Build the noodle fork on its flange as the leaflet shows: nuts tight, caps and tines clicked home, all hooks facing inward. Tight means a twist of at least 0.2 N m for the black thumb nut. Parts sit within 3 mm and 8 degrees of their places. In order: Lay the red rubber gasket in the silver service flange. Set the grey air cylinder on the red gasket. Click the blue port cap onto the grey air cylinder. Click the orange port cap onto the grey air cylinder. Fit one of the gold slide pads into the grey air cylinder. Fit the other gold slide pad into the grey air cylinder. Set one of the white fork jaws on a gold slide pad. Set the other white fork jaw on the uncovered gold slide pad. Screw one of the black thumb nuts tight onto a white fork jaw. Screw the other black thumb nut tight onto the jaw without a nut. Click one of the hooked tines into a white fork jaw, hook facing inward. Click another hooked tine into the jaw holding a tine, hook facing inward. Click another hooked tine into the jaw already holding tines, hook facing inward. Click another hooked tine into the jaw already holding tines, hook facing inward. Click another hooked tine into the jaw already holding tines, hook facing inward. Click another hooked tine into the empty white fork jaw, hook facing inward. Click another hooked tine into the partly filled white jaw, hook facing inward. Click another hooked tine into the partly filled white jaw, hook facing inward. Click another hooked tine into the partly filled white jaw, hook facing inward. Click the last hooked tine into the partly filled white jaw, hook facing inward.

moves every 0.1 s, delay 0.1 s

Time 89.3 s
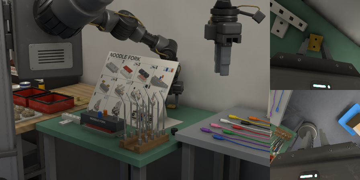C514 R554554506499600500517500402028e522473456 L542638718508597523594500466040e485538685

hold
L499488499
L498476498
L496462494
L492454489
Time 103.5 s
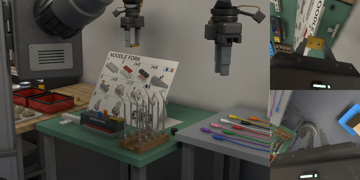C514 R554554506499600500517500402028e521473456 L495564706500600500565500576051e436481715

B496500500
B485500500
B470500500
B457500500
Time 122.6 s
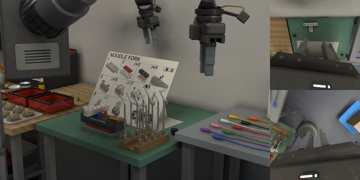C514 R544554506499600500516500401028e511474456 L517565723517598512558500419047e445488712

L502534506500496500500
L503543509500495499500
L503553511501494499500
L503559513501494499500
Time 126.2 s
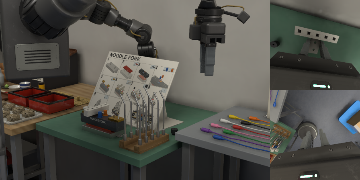C514 R544554506499600500516500401028e511474456 L519617730516597519576500435032e453517712

L492436480e485458507
L493435480e487461504
L492436480e489463501
L490439479499498501500e490464499
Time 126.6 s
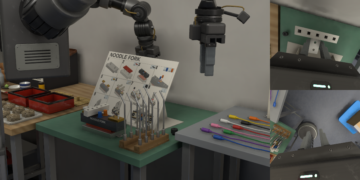C514 R544554506499600500516500401028e511474456 L516591722516597519576500435032e447501714

L488441476499496501500e491459495
L483446471500493501500e491454491
L476453465500490501500e490452488
L468465460500485501500e490456487
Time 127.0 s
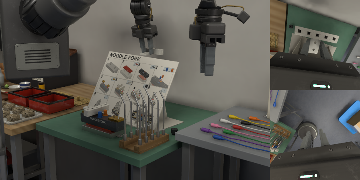C514 R544554506499600500516500401028e511474456 L510568711515597520580500440032e443484712

L462478455500480501500e493461485
L460495452500476501500e502474486
L461508449499474501500e512479481
L466520446499472501500e525486477
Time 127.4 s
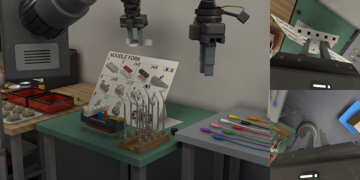C514 R544554506499600500516500401028e511474456 L496561693509597524594500465032e443472706

L472528445499471501500e537497474
L480534445499472501500e547509472
L485539446499473501500e552518468
L488544448500473501500e554525466
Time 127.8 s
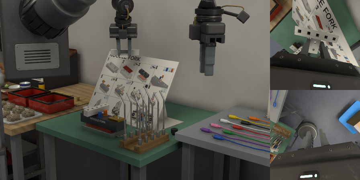C514 R544554506499600500516500401028e512474456 L485573671499597525600500504032e460473694

L490545449500474500500e552533463
L492545449500475500500e548536462
L492544449499475500500e541542465
L492543450499475499500e535547467
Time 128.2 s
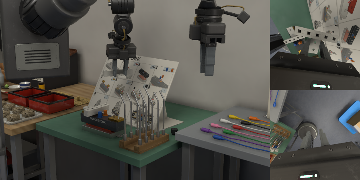C514 R544554506499600500516500401028e511474456 L482591650490597523592500539032e480488679

L492543451500475499500
L493539455500477500500
L494534461499480500500
L495524472499486500500
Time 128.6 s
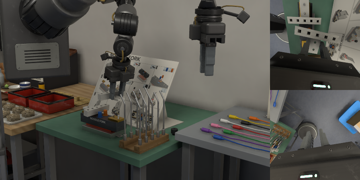C514 R544554506499600500516500401028e512474456 L479608631483597518574500567032e490506666

L496517481500490500500
L499508490
L499503496
hold
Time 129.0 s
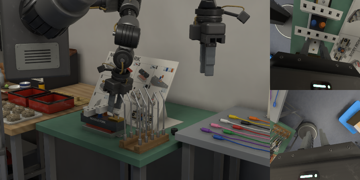C514 R544554506499600500516500401028e511474456 L478614624481597516565500576032e492511662

hold
L500501501
L500503501
L500505501500499500500
L500505500
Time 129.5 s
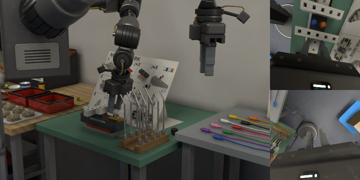C514 R544554506499600500516500401028e511474456 L478615624481597516565500576032e492512662

L500505500
L499505500
L499506500
L500506500
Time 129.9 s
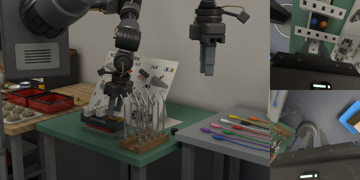C514 R544554506499600500516500401028e511474456 L478617624481597516565500576032e492515662

L500506500
L500505500
L499504500
hold
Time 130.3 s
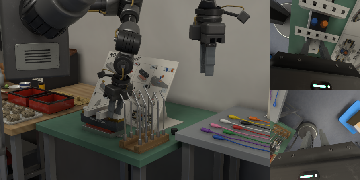C514 R544554506499600500516500401028e511474456 L478620624481597516565500576032e492516662

hold
L499501500500500500512
hold
hold
hold
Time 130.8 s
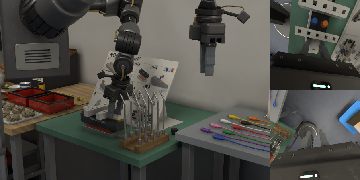C514 R544554506499600500516500401028e512474456 L478620624481597516565500576043e492517662

L500495500
L500485500
L502478501e499479503
L504477502499500499500e497477504
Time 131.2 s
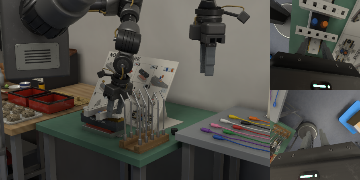C514 R544554506499600500516500401028e511474456 L478616624481597516565500576044e492512663

L509480505
L517483509498500498500
L528482514498500497500
L539479519497500496500
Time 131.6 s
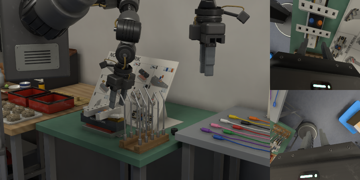C514 R544554506499600500516500401028e511474456 L483608627483598514565500576044e490504668

L545476521496500496500
L546476520496500496500e488478517
L547479514496500495500e492482509
L549485505496500495500e499489497
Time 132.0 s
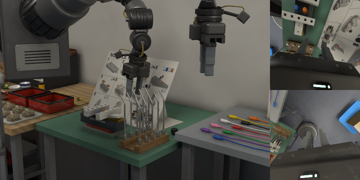C514 R544554506499600500516500401028e511474456 L501599635489599509565501576044e485496674

L550491494497500495500
L551495485497500495500
L548500480497500496500
L544504480497500496500
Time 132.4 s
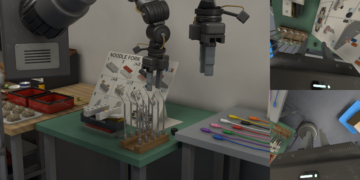C514 R544554506499600500516500401028e511474456 L521595632495600504565500576044e488496667

L537512483497500496500
L528522487498500497500
L518534491499500498500
L508542496e507530488
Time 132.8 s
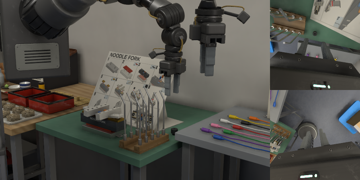C514 R544554506500600500516500401028e511474456 L535601626499600500565501576044e493505658

L502548499e505533492
L500550499e503535493
Re500500500 L499545499e502533494
L499533500e499524495
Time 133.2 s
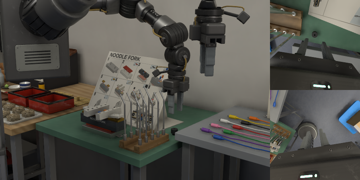C514 R544555506500600500516500401028e511475456 L537621625499600500565500576044e495519654

L500519500500500499500
L498511500
L500501500
hold
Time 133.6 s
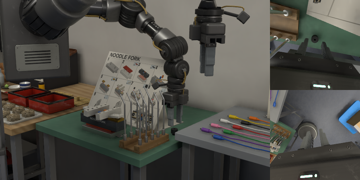C514 R544554506499600500516500401028e511474456 L536628625500600500565500576044e495522654

hold
L499510500
L499519500
L499523500
L500517500499500499472
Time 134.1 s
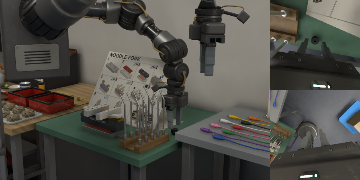C514 R544554506499600500516500401028e511474456 L536633625500600500565500576044e495527652

L500510500
hold
hold
hold
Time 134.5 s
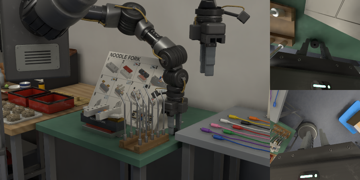C514 R544554506499600500516500401028e511474456 L536636625500600499565500576026e494529652

hold
hold
hold
L499488500
L499475500
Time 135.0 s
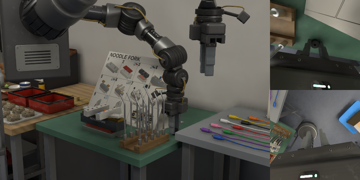C514 R544554506499600500516500401028e511474456 L536636625500600499565500576025e494528653

L500460500e501466508
L500450500
L499446500
L498448501
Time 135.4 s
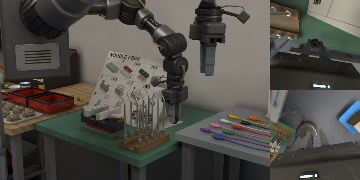C514 R544554506499600500516500401028e511474456 L536619625501600499565500576025e494513657

L491456503
L483464507500500501500
L472476512
L464487516e486483530
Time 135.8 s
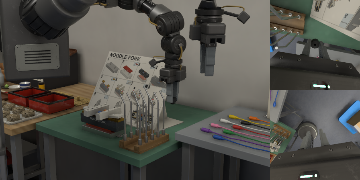C514 R544554506499600500516500401028e511474456 L532602627501600499565500576025e490502665

L457496517
L452500516500500501500
L449505510
L450510501
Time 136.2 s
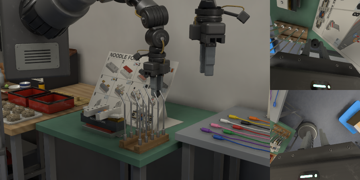C514 R544554506499600500516500401028e511473456 L514601633500600500565500576025e484500678

L452515489e499510505
L454518480e506513493
L457520475e511517484
L460519474
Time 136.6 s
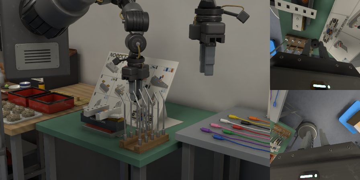C514 R544554506499600500516500401028e511473456 L495607628500600500565500576025e485505677

L467515479
L477511486
L488506494
hold
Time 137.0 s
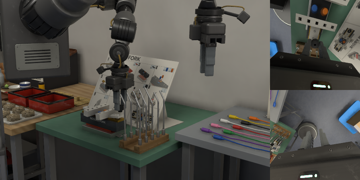C514 R544554506499600500516500401028e511473456 L483613620500600500565500576025e489511672

hold
hold
L500500500
L500502500501501500500
L500504500
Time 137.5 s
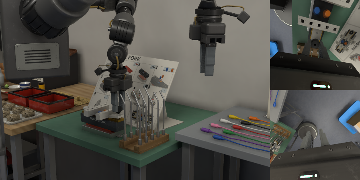C514 R544554506499600500516500401028e511473456 L482613620500600500565500576025e489511671

L500505500
L500505500
L500505500
hold
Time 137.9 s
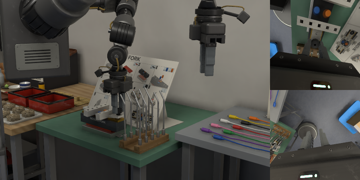C514 R544554506499600500516500401028e511473456 L482615620500600500565500576025e489513671

hold
hold
hold
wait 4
L500500500500525500500
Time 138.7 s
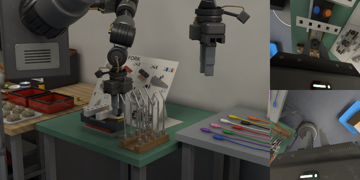C514 R544554506499600500516500401028e511473456 L482615620500600500565500576025e489513671

L500500500500550500500
L500500500500563500500e501495498
L500500501500563500500
L500500501500563500500
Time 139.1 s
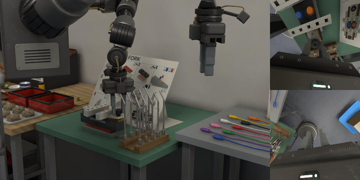C514 R544554506499600500516500401028e511473456 L482615620500600500600500509025e489512670

L500500501500564500500e501495497
L500500501500564500500
L500500500500564500500
L500500500500564500500
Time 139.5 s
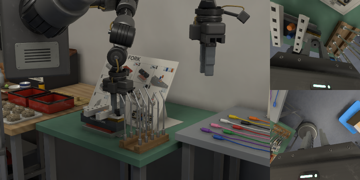C514 R544554506499600500516500401028e512473456 L482615620500600500569500428025e489510669

L500500500500564500500e501496497
L500500500500564500500
L500500500500563500500
L500500500500563500500e500497499
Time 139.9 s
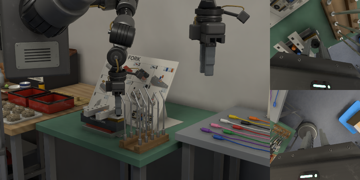C514 R544554506499600500516500401028e512473456 L482615620500600500487500401025e490509669

L500500500500564500500
L500500500500565500500e501494496
L500500500500564500500
L500500500500564500500
